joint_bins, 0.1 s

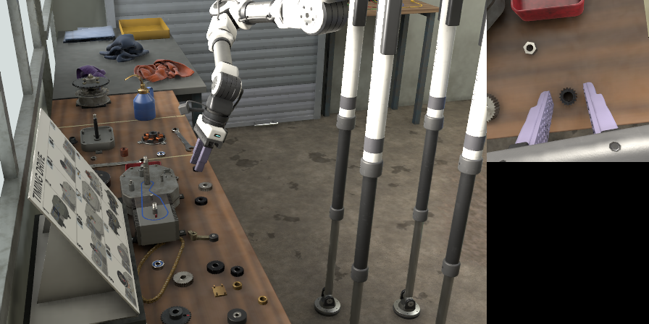R joints 52 84 -124 140 -144 70 83, 571 104 21, 37 11 -92, 31 -95 1, 37. Torso joints 636. Base. Camera 491 1485 690, -3 -90 -43, -100 3 0

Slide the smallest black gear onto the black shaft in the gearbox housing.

128 128 128 128 128 128 128 86 128 128 128 128
